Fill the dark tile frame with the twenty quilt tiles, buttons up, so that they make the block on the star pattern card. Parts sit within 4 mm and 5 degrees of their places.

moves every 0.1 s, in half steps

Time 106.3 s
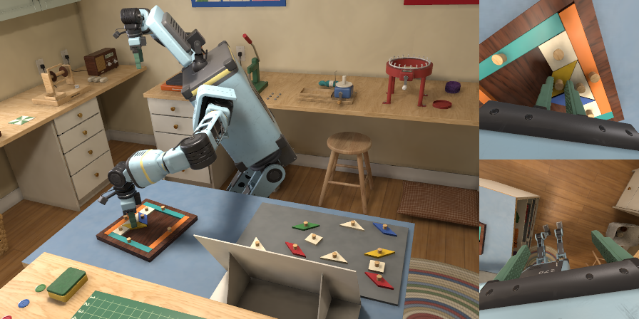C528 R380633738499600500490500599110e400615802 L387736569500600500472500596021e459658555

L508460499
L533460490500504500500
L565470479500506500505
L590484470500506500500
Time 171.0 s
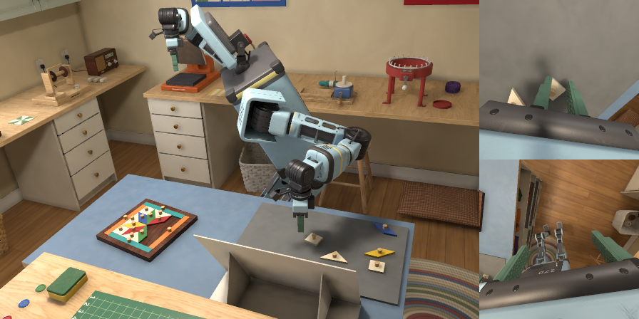C528 R425633718499600500490500599110e445615782 L541729537499600501512499599026e594680591

L564510485
L539516490500498500500
L519522496
hold
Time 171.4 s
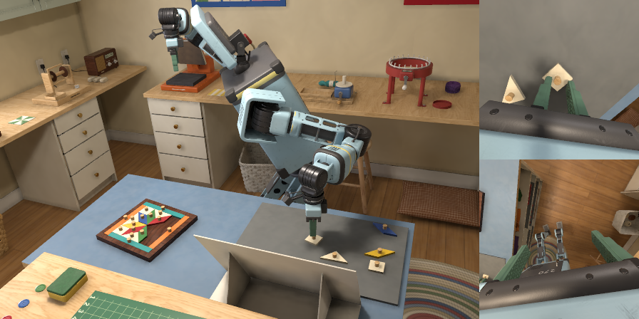C528 R425633717499600500490500599110e445615782 L548733536499600501511499599026e596679596

L500504500
hold
hold
L502510498
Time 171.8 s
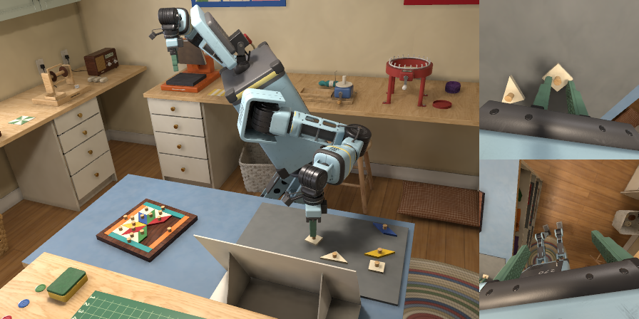C528 R425633718499600500490500599110e445615782 L548733536499600501511499599026e596680596

L504520496
L502522496
L502520498
L502514500
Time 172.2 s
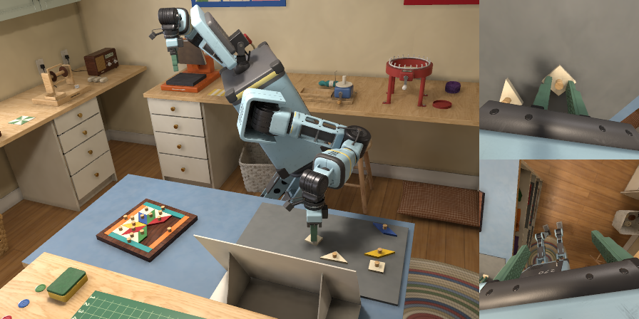C528 R425633717499600500490500599110e445615782 L549737535499600501511499599026e595681596

L500508500
hold
hold
L500500500500500500474
hold
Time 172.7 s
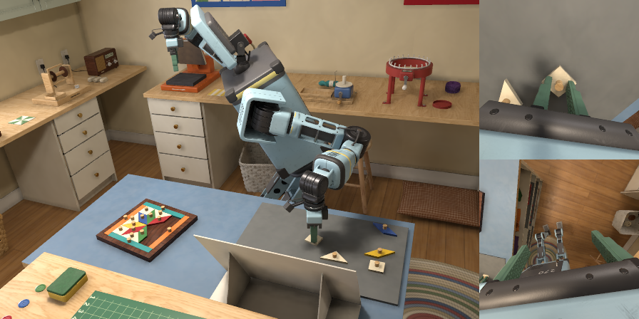C528 R425633717499600500490500599110e445615782 L549739535499600501511499599026e595682596

hold
hold
hold
hold
L500480500
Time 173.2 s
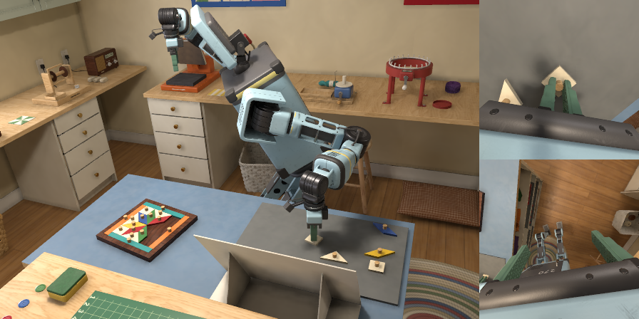C528 R425633717499600500490500599110e445615782 L549738535499600501511499599013e595682596

L496458500
L475446503500498500500
L449448508
L420466511500498500500
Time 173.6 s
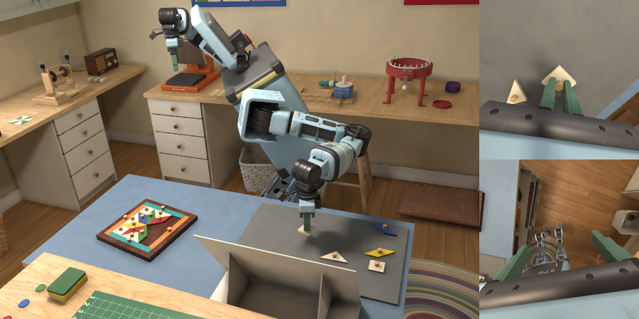C528 R425633718499600500490500599110e445615782 L541727536499600500510500600013e595678592

L400488515500498500500e469514432
L392498516500496500500
L390500516
L390498516500498500500
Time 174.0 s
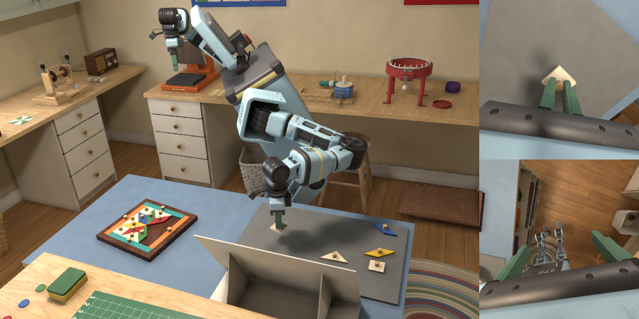C528 R425633717499600500490499599110e445615782 L520726539500600500508500600013e587680576

L391498518500498500500
L393498520500496502500
L393498522
L392498526502498500500
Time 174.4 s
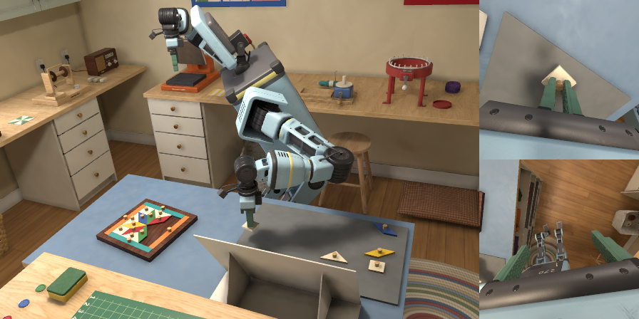C528 R425633717499600500490499599110e445615782 L493726544500600500505500600013e572681557

L394498528502498500500
L394498532500496502500
L396500535
L397498539500498500500
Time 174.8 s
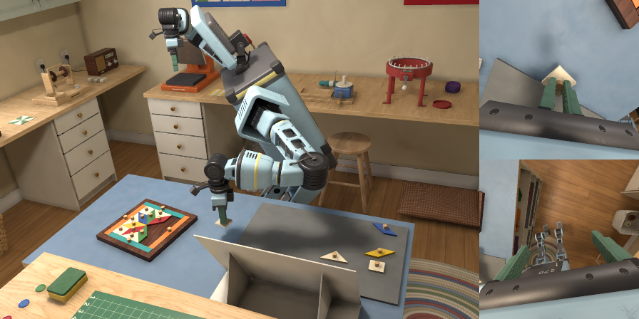C528 R425633717499600500490499599110e445615782 L470725551500600500503500600013e549676542

L397498541500498500500
L397498543500496502500
L401498543
L400498547502498502500
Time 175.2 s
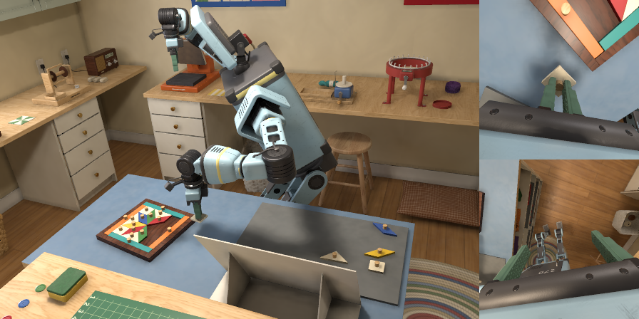C528 R425633717499600501490499599110e445615782 L447725561500600500501500600013e522663534

L400498549502498502500
L402498545502496500500e382452515
L409502544e391466524
L428520536e413480524
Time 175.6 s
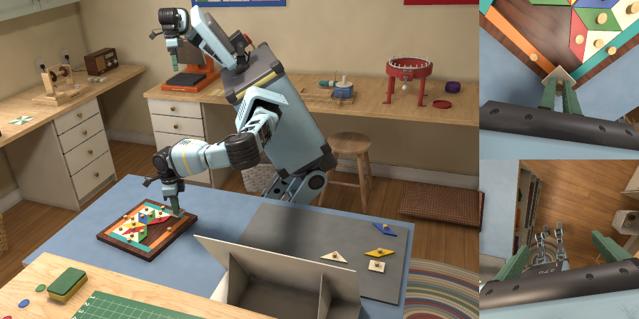C528 R425633718499600500490499599110e445616782 L427725571501600501499499600013e496651537

L451534523e439496519
L477538509500498502500
L494532501
L500518500
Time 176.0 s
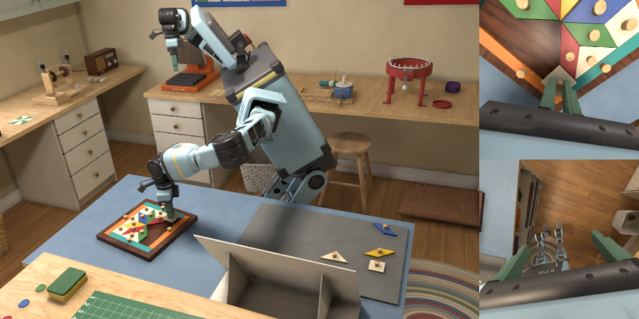C528 R425633717499600500490499599110e445615782 L422732573500600500498500600013e487651540

L500506500
hold
hold
L504504498
L504508496500502500500
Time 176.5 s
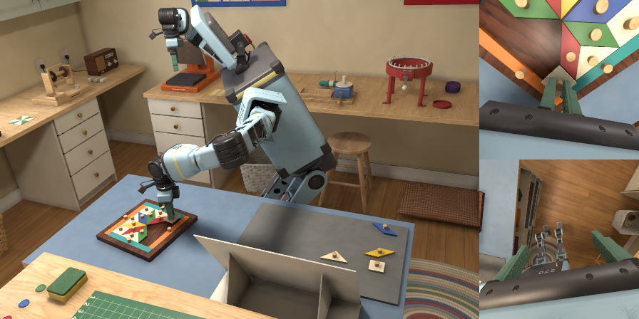C528 R425633718499600500490500599110e445615782 L422733573500600500498500600013e487651540

L502512498
L502512500
L502512500
L502508502
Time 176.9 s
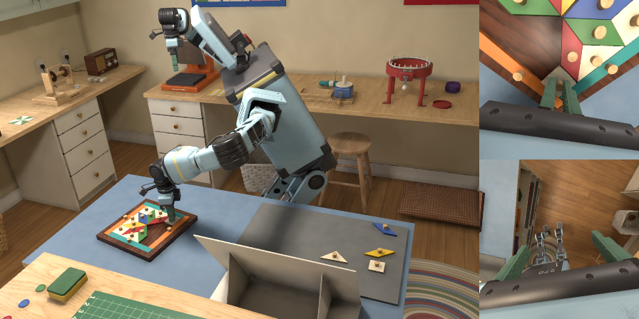C528 R425633717499600500490500599110e445615782 L423736573500600500499500600013e487652540

hold
L500502500500500500510
L500500500500500500508
L500500500
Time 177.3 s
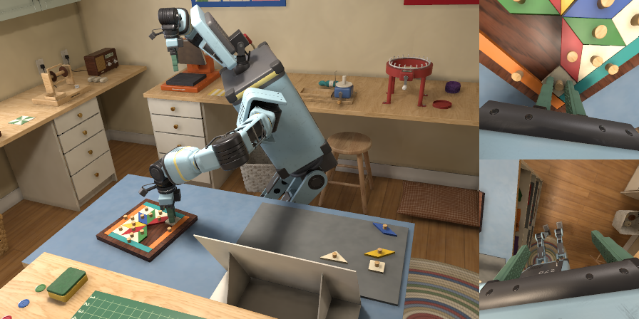C528 R425633717499600500490500599110e445615782 L423736573500600500499500600021e486652540

hold
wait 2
L502480500
L506462497
L532460487500498500500
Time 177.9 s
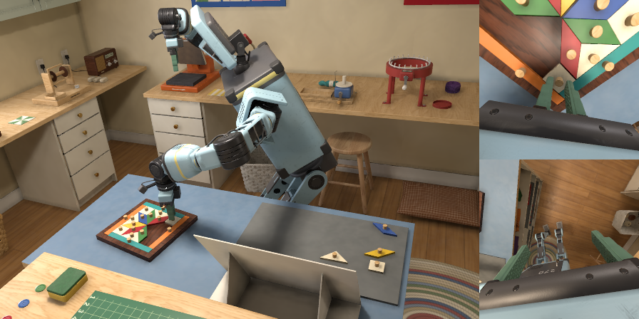C528 R425633717499600500490500599110e445615782 L423732573500600500499500600021e488651540

L561466477500494500505
L582482467500494500500
L595496460500494500500
L599500459500494500500
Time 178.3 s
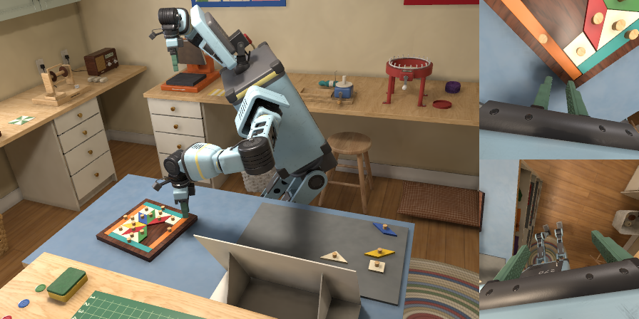C528 R425633717499600500490500599110e445615782 L440728566499600500494500600026e509656534

L601500459500494498500
L601502459500494498500e627562512
L599502459e624556526
L601502457498494498500
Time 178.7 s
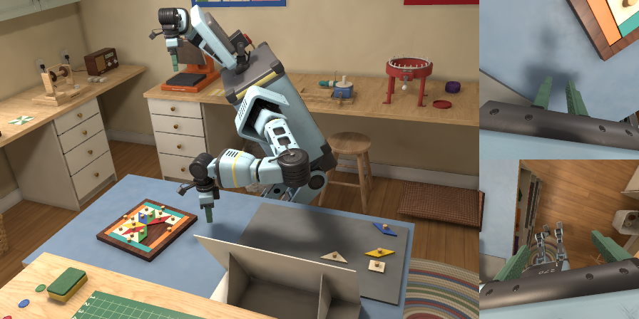C528 R425633717499600500490500599110e445616782 L463728557499600501491499600026e538670537

L599500461498494500500
L599500461500494500500
L601500461500494498500
L603502461500494498500
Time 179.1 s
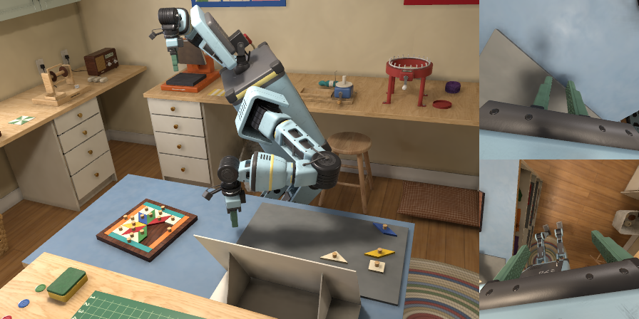C528 R425633717499600500490500599110e445615782 L485728548499600501485499599026e562680550

L599502463500494500500e587508572
L601500463498494498500
L603500463498494498500
L601502465500494500500
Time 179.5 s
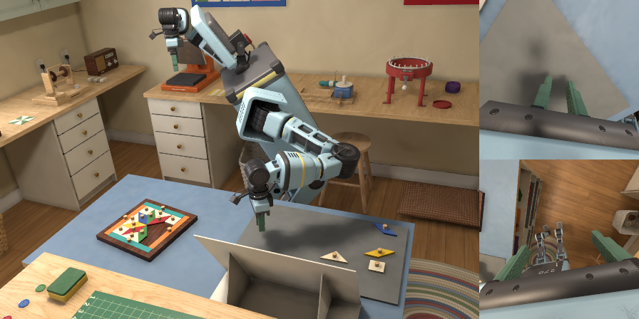C528 R425633718499600500490500599110e445615782 L508728540499600500481500598026e580682566

L601500465500494500500
L603500465500494498500
L602502467500494498500
L602502467500494500500
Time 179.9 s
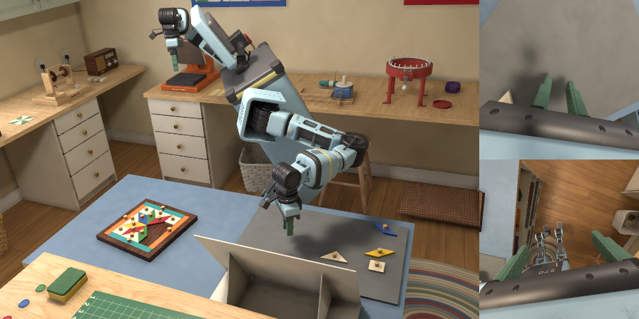C528 R425633718499600500490500599110e445615782 L530729533499600501477499597026e590680581

L602500467498494500500
L604500469498494498500
L604500469500494498500
L604500469500494500500
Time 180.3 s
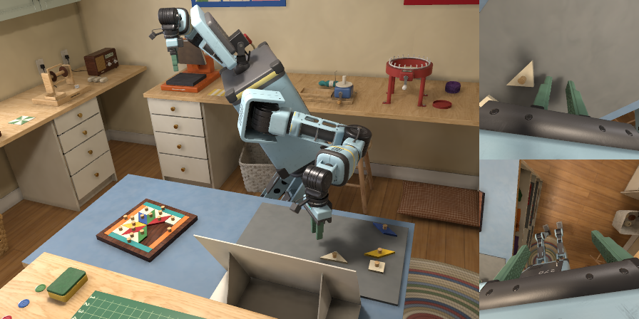C528 R425633718499600500490500599110e445615782 L553729526499600501472499596026e595677590

L604500469500494500500
L604502469498494500500e505498513
L604500469498494498500
L602502471500494498500
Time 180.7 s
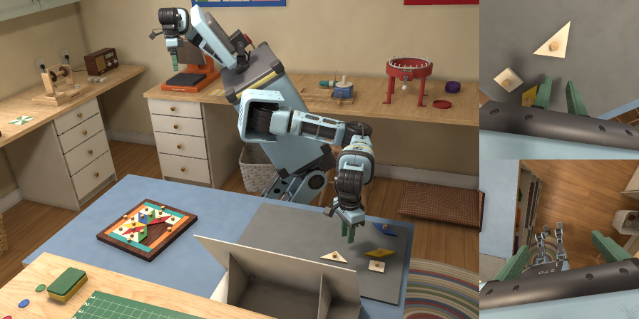C528 R425633717499600500490500599110e445615782 L576729519499600501468499595026e596675594

L596502472500494500500
L583504475
L567508479498496498500
L540516486e495508489
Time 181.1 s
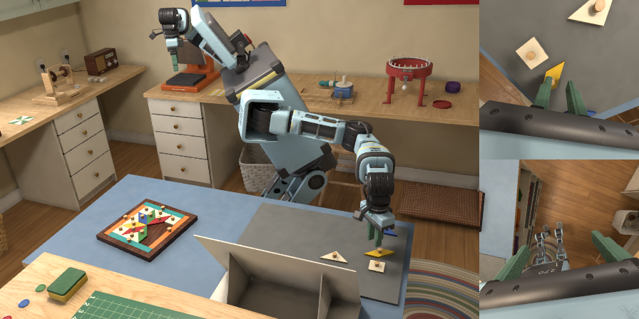C528 R425633717499600500490500599110e445615782 L594730514499600501465499594026e596673591

L519522494e495518493
L504516498e498512500
hold
hold
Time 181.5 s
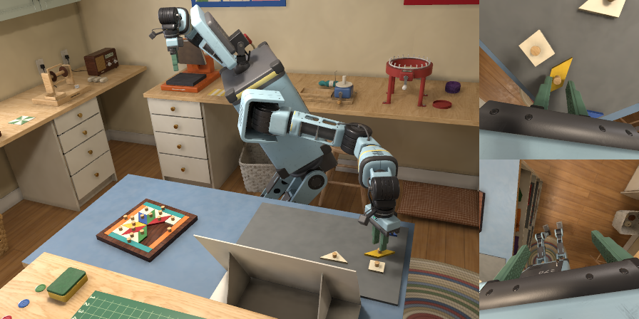C528 R425633717499600500490500599110e445615782 L597733513499600500464500593026e595675590

hold
L502510496
L507520495
L504524496
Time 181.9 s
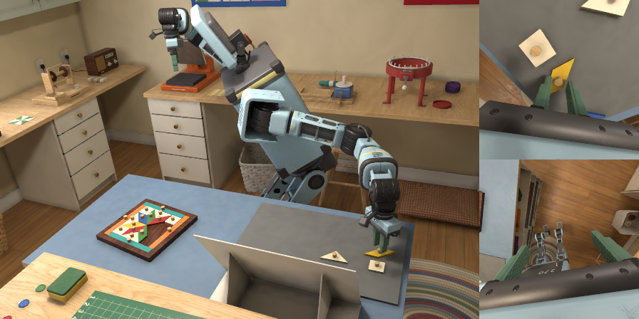C528 R425633718499600500490500599110e445615782 L598735513500600500464500593026e595676589

L500522500
L500514500
L500506500
hold
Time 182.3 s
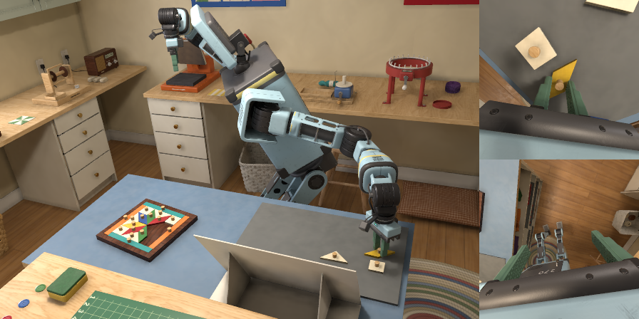C528 R425633717499600500490500599110e445615782 L598739513500600500464500593026e594677589

hold
L500500500500500500474
hold
hold
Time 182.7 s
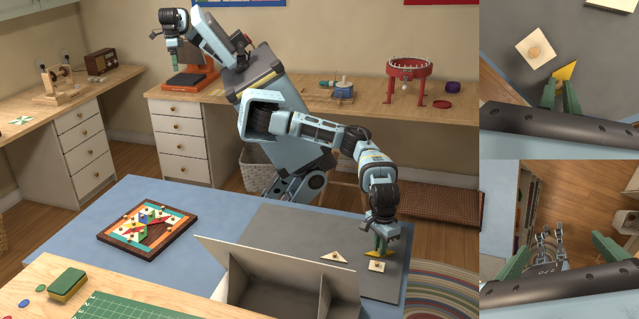C528 R425633718499600500490500599110e445615782 L598739513500600500464500593014e594677589

hold
hold
hold
L500480500
L496460502
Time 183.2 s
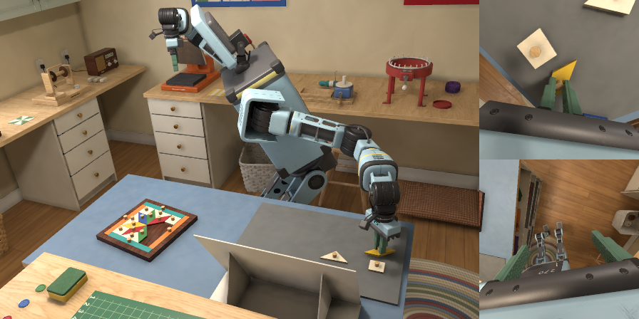C528 R425633717499600500490499599110e445615782 L598736513500600500464500593013e594676589

L477446507
L452446515
L423466522500502500500e506496517
L402490529e502512514
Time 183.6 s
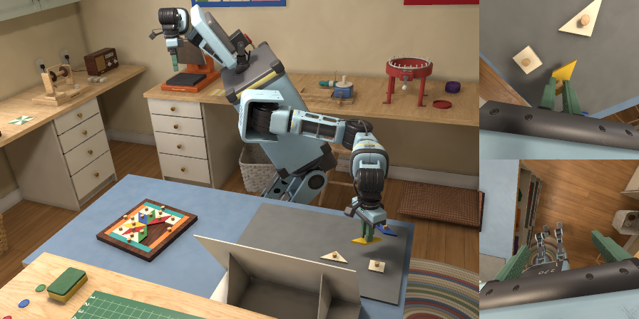C528 R425633718499600500490499599110e445615782 L585727516500600499465501594013e596672592

L394500530502502502500e499514506
L394500530e498512500
L394500530e495508489
L392500532500502500500e494510485
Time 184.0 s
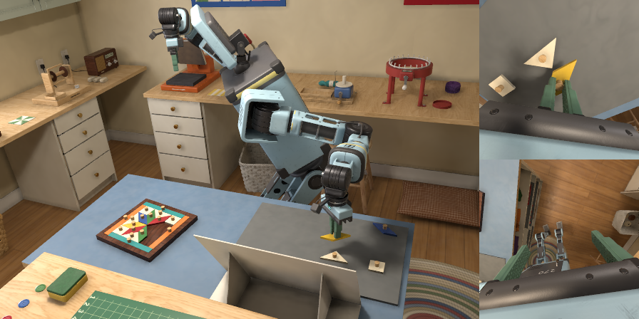C528 R425633717499600500490499599110e445615782 L562726523500600500466500594013e596675593

L394500530e489510475
L394500530e485514468
L394498530502502502500
L392498530
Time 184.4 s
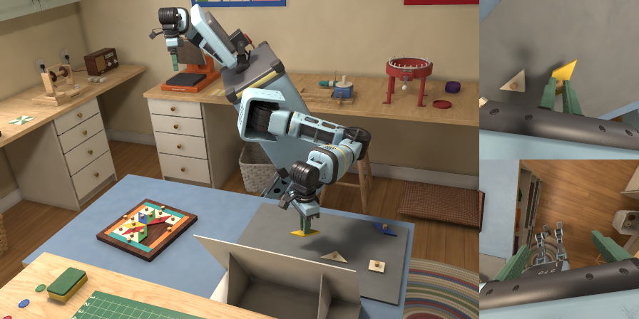C528 R425633717499600500490499599110e445615782 L538726530500600500467500594013e593677586

L392500530
L392500530500502500500
L396500531
L396498531500502502500
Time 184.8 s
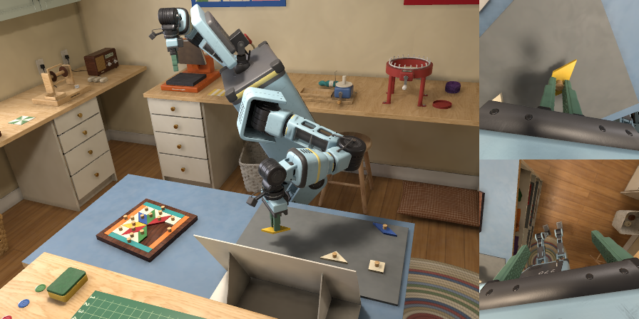C528 R425633717499600500490499599110e445615782 L515726537500600500468500595013e585679572

L396498531502502502500
L394498530502502500500
L394500530500502500500
L392498530
